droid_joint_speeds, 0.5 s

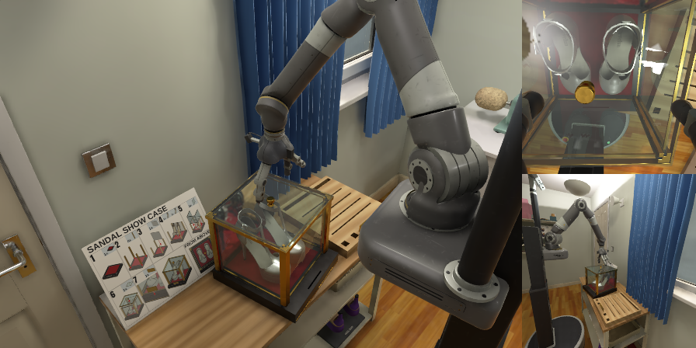R joints 30 35 29 117 -43 39 99, 549 -49 1070, 5 -3 -100, 7 -100 3, 133, tips 0 -80 176, 30 125 157, 0 76 178, -30 122 159. Torso joints 963. Base. Camera -90 733 1814, 54 -61 -57, -77 -64 -4

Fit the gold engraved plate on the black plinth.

[0.49, -0.02, -0.05, 0.13, 0.02, -0.53, -0.03, 0.29, 0.000, 0.020, 0.001, 0.000, 0.000, 0.000, 0.000, -0.014, 0.001, 0.000, 0.000, 0.000, 0.000, 0.000, 0.000, 0.000]
